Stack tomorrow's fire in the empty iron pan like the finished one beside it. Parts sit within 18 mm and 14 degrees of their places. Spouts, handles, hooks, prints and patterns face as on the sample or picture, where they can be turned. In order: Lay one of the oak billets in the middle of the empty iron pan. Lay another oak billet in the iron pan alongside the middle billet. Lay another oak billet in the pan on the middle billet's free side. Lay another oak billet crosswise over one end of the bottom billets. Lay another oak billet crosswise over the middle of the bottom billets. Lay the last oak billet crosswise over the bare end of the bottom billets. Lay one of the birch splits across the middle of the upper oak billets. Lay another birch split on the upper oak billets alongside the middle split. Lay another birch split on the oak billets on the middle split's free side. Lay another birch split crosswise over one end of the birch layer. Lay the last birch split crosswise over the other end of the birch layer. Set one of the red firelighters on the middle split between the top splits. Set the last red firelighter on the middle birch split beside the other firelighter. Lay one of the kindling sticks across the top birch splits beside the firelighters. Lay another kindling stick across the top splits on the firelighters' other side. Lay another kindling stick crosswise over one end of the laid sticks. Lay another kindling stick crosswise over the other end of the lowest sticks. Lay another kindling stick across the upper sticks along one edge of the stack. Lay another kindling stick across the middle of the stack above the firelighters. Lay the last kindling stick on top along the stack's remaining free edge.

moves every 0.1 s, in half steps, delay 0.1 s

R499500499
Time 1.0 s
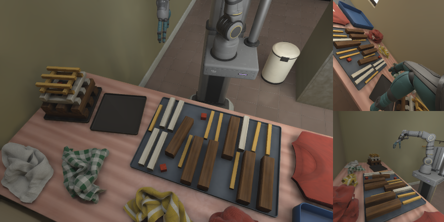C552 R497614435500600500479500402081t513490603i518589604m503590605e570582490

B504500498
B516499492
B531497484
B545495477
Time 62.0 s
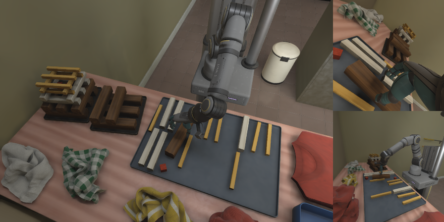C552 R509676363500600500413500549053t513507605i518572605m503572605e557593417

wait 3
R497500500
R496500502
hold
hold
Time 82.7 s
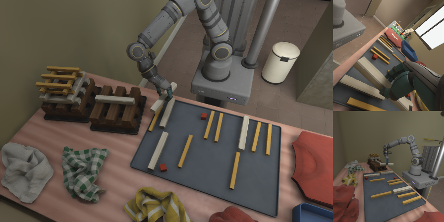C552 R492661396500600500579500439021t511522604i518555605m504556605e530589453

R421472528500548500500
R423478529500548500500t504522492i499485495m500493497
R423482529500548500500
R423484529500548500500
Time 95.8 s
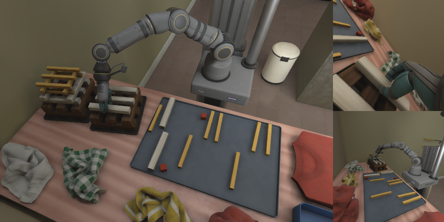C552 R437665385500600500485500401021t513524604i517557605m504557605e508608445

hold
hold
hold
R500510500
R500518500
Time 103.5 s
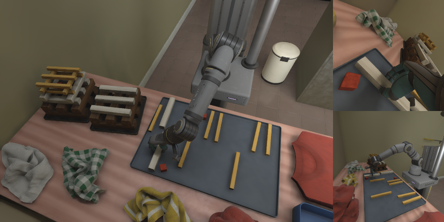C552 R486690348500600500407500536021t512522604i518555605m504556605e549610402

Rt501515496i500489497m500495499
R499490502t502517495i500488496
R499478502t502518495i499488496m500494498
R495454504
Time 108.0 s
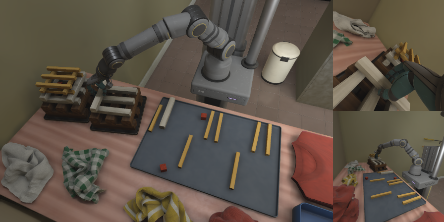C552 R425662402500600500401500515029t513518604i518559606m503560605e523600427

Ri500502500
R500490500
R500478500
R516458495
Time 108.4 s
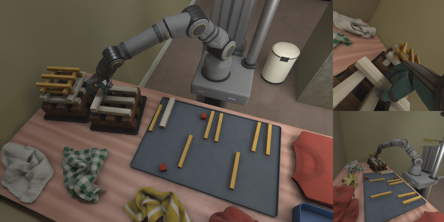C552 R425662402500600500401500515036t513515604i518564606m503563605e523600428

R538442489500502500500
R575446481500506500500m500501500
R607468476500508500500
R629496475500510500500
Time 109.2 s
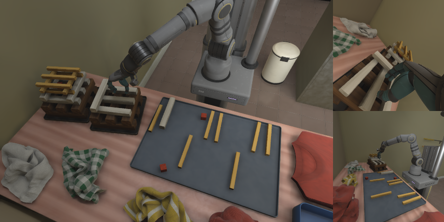C552 R453655397499600499402500522037t513515604i518564606m503564605e544587433

R642536492501510498500
R638544497501510498500
R637552499501508498500
R620566501501506498500
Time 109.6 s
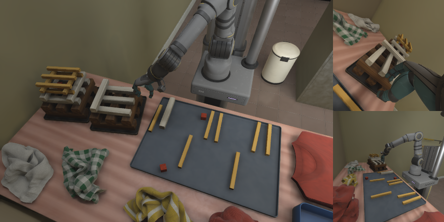C552 R477661395500600500404500527037t513515604i518564606m503564605e553583443

R600582501501506498500
R567586501
R537578501
R514554501
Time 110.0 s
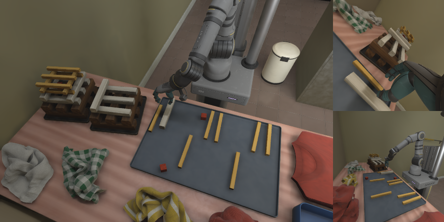C552 R495673396500600500405500531037t513515604i518564606m503564605e556582445

R503530500
hold
hold
hold
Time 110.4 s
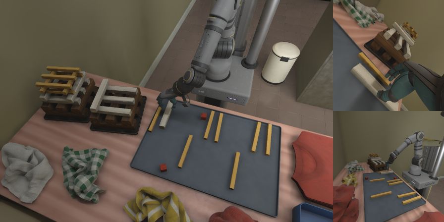C552 R497680396500600500405500531037t513515604i518564606m503564605e555583440

hold
hold
hold
R497500500
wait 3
R498510499
R500520500
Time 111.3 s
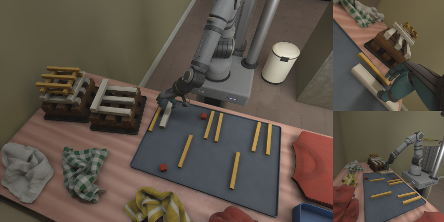C552 R496680396500600500405500531037t513515604i518564606m503564605e555583440

R500536500
R500544500
R499542502
R497532500t500503500i500497500m500498500
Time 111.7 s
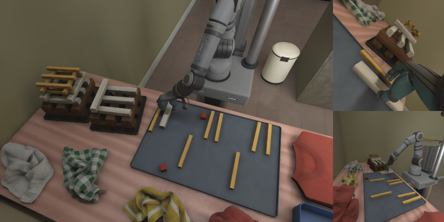C552 R497685396500600500405500531037t513515604i518564606m503564605e555584436

R498518499t500505500i500494500m500492500
R500510500t500505500m500490500
Rt500505500i500494500m500495500
R500502500t500504500i500495500m500496500
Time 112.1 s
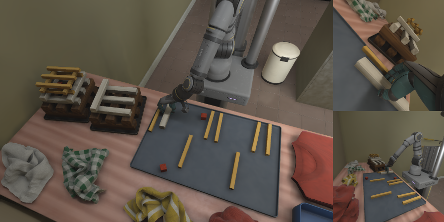C552 R496689396500600500405500531028t513518605i518559606m503558605e554585433

Rt499500500i500499500m501500500
Rt501513496i500491497m500495498
Rt502527490i499483493m500491496
Rt504534485i499479491m500488495
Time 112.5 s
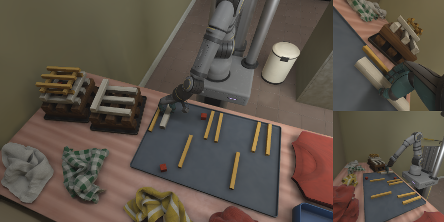C552 R497690396500600500405500531022t513521604i518555605m503556605e554585433

Rt504532486
Rt504532486i500478491m501488496
R498492499t503530487i500479492
R498482499t502527489i499482493m501490496
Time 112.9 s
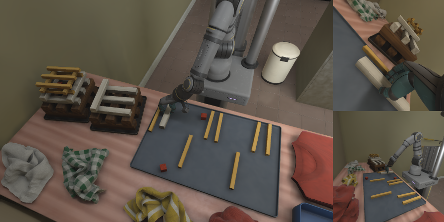C552 R497690396500600500405500531020t513522604i519554605m504555605e554585433

R496460499t502524492i498485495m500491497
R490432500t501520493i500487495m500492497
R473406499500498500500t501517495i500488497m500493498
R451390498500494500500t501515496i500490497m500494498
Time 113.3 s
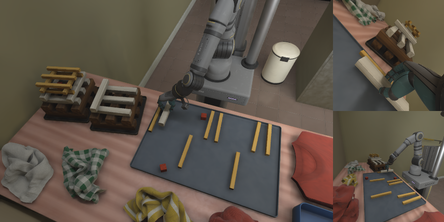C552 R496682396500600500405500531021t513522604i518555605m504555605e555584437

R424390497500492500500t501514496i500491497
R402400496500490500500
R384416500500488500500i499492498m500495498
R373432501502486501500t501516495i499490497m500494497
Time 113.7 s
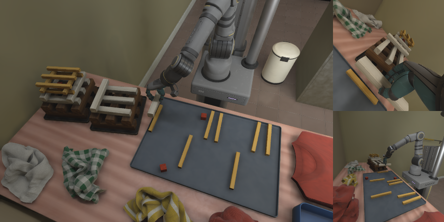C552 R483664395501600500404501527021t513521604i518555605m504555605e554582445

R370448506500484503500t501520494i499488496m500493497
R373466511500484503500t502521494i499486496m500492497
R395488513499486502500t502523492i499485495
R429508511m500491497
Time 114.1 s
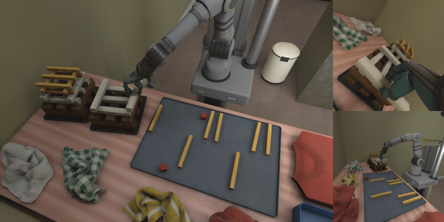C552 R461656397500600500402500518021t513522604i517555605m503555605e549584438

R461518505t502521493i500486495m500492497
R483514502t501520493i500487495
Rt501518494i500488496m501493497
Rt501517495i500489497m501494498
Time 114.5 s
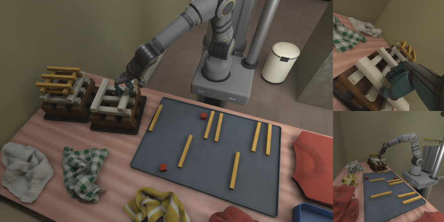C552 R454658398500600500401500516021t513522604i518555605m503555605e545586434

Ri500490497
hold
Rt501516496
hold
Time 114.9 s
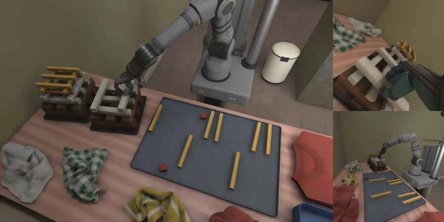C552 R454658398500600500401500516021t513521604i518555605m504555605e545587434

hold
R503500500
hold
hold
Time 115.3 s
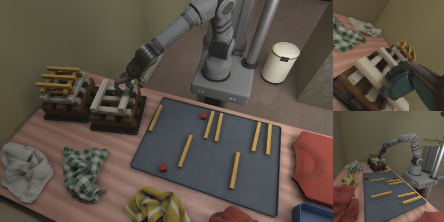C552 R455658398500600500401500516021t513521604i518555605m504555605e545586434

hold
hold
R497508500500496500500
R496516502500494500500
R496522502
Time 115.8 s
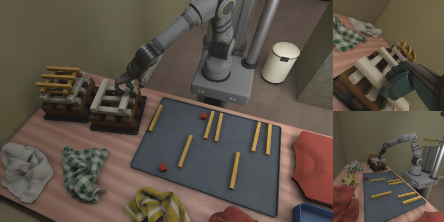C552 R455659398500600500401500514021t513521604i518555605m504555605e545586434

R497522500t501512497i499493498m500495498
Rt500504499i500498499m500498499
Rt500499500i500501500m500501500
Rt500499500i500501500
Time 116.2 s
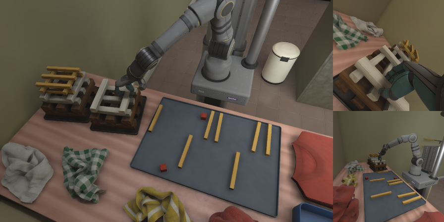C552 R454662398500600500401500513023t513520605i518555605m504555605e544587433

R501498498t500498500i500502500m500502500
Rt500498500i500502500m500503500
Rt500495500i500506500m500506500
Ri500506500m500506500
Rt500497500
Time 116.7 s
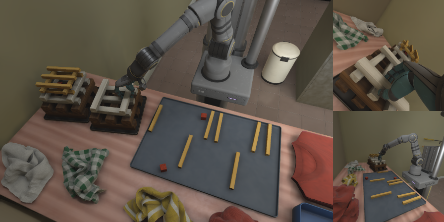C552 R454662398500600500401500513029t513517605i518559605m504559605e544587433

Rt500499500
R498492499
R500478500
R508454493
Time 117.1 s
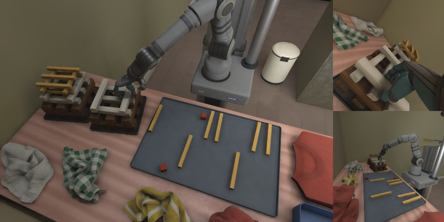C552 R454662398500600500401500513036t513514605i518563605m504563605e544587433

R522430481t500502500m500499500
R551438463t500504500i500498500
R582472449500502500500t500512498i499493499m500496499
R608512444501504498500t500504500i500497500m500499500
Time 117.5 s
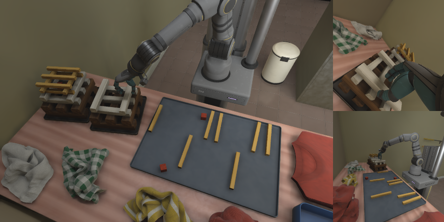C552 R458653395500600500401500513034t513516605i518563605m504563605e547585437

R620540448t500498500i500501500
R626554460500504500500
R627558471500504500500t500497500i500502500
R629558483
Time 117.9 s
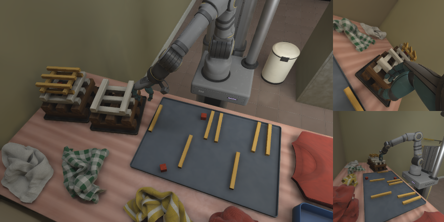C552 R477657386500600500401500515030t513519604i518561605m504561605e553583440

R631556489
R634554496501502498500
R634552502501504498500
R634548509
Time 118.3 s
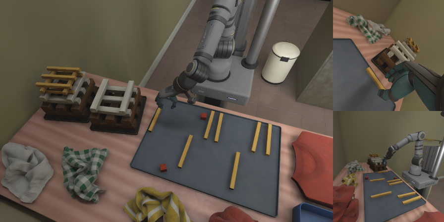C552 R500667384499600500401499516031t513518604i518562605m504561605e557582444

R635546515
R629542518500502497500
R621540519
R596536516501502498500
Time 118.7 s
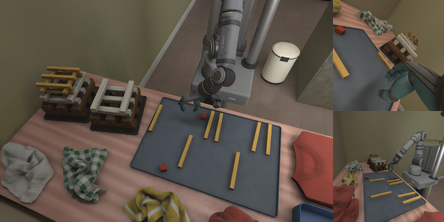C552 R523675386499600500402499518031t513518604i518562605m504562605e559582447

R567532511501502498500
R538522506
R516512502
hold
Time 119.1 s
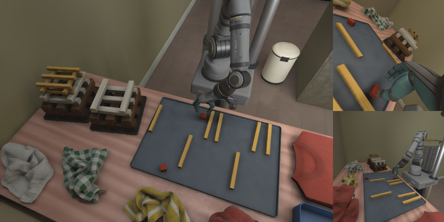C552 R536680388500600500402500519031t513518604i518562605m504562605e561582445

hold
hold
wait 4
R497510500
R497522500
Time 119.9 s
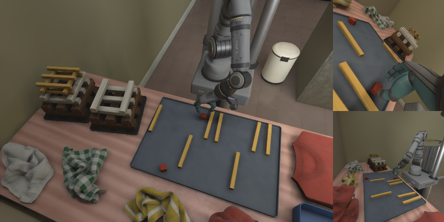C552 R537681389500600500402500519031t513518604i518562605m504562605e561582445

R497538500
R497546500
R498542499
R498532499t500502500i500498500m500497500
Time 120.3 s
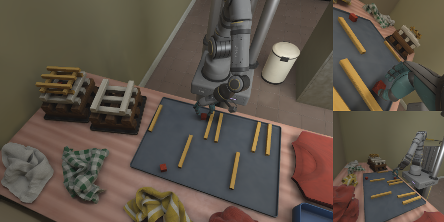C552 R537686389500600500402500519031t513518604i518562605m504562605e562583441

R498518499t500504500i500496500m500495500
R500510500t500504500i500496500
Rt500504500i500496500m500495500
Rt500503500i500496500
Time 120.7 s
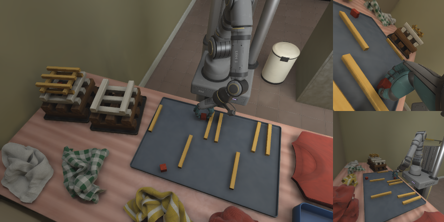C552 R537690389500600500402500519025t513521604i518558605m504557605e562584437

Rt500505499m500498499
Rt501519494i499489497m500494498
Rt503531486i499481492m500490495
Rt503531486i499480492
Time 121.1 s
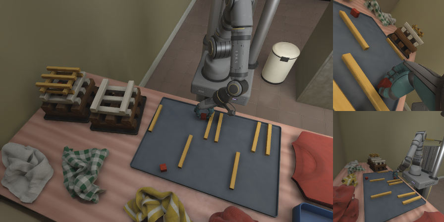C552 R537691389500600500402500519020t513523604i518556605m504555605e562584437

Rt503529487i500480492m500488495
Rt503527488m500489496
R497492500t502524491i500483494m501490497
R496482499t502522492i498485495m501491497
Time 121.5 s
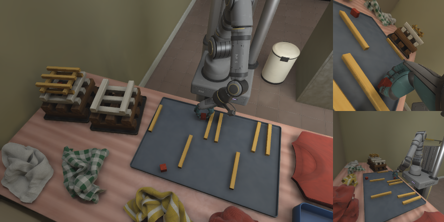C552 R537691389500600500402500519018t513525604i519555605m503555605e562584437

R484464495500498500500t502518494i498488496m501492497
R465444486500494500500t501515495i499490497m500494498
R438432476500486500500t501512496i500492497
R411430465500478500500t501512497i500492498m500495498
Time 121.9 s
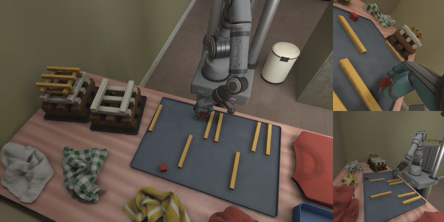C552 R535686388500600500402500518019t513524604i517555605m504555605e561583441

R389434458500472500500t501513496
R377440457499468502500t502518494i499489496m500493497
R372444457499466502500t502519494i499488497
R368448459499464502500t502520494i500487496m500492498
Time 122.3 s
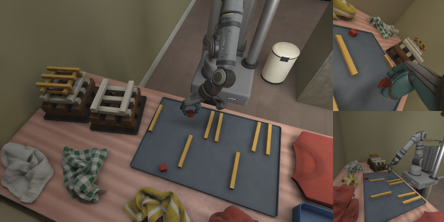C552 R518674381501600500400501503019t513524604i518555605m504555605e559582445

R366450461499462502500t502521493
R367450464499460502500
R366450468499456502500t501519494i499488496
R364450474499454502500t501516495i499490497m500493497
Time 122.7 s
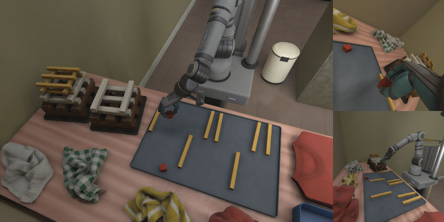C552 R496666375501600500402501481019t513524604i518555605m503555606e556583443

R366450481499452502500t501515496i499491497m500494497
R373452489499450502500t501513497i499492498
R382454496499450502500t501513497m501495498
R392456506499450502500i500493498
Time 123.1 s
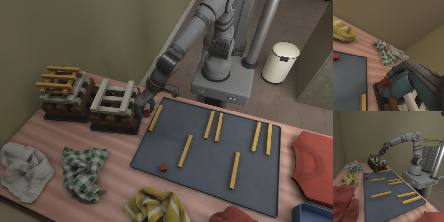C552 R474657371501600501410501456019t513523604i518555605m503554605e549585437

R403458514499450502500t501512497m501496499
R415462523499448502500i500494498m500496499
R427466533499448502500t500511497
R436470542499448502500t500510497
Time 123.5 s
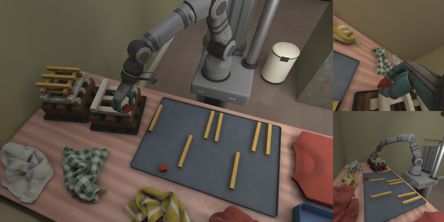C552 R457650373501600501427501432020t513523605i518555605m504555605e538588435

R447476553499450502500
R457482560499450502500t501511497
R468492569500450500500t501514496i500492498m500495498
R477504576500450500500t501516495i500491497m500494498
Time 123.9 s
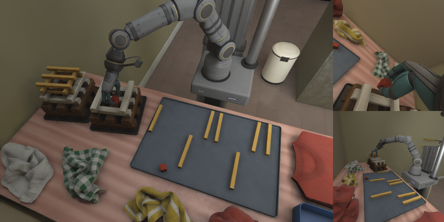C552 R447646381500600500450500413020t513523604i518555605m503555605e528592439

R487528580500452500500
R496556578500458500500i499490497
R501570561500468500500t501516495
R502568540500480500500t501517495
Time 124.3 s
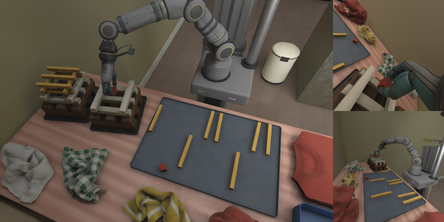C552 R444649394500600500476500403019t513523604i518555605m503555605e522595444

R502550517
R501528506
hold
R500502500
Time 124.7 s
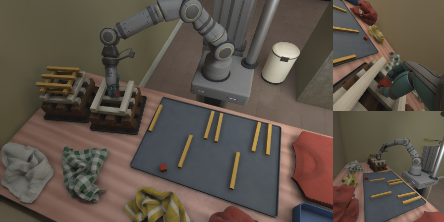C552 R445659399500600500485500401019t513524604i517555605m503555605e519596446

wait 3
Rt501515495
hold
R503498500
hold
hold
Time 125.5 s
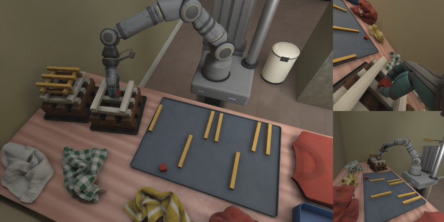C552 R445659399500600500485500401019t513523604i517555605m503555605e520596446

hold
hold
R501510498
R501520498
R501526498
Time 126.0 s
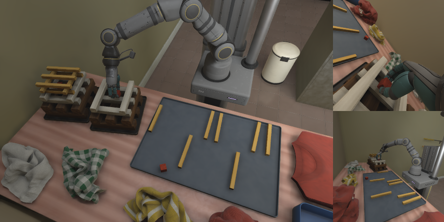C552 R445660399500600500485500401019t513523604i517555605m503555605e520596446

R501524498t500512497i500492498m501495498
Rt500504499i500497499m500498499
Rt500499500i500501500m500501500
R500500500t500499500
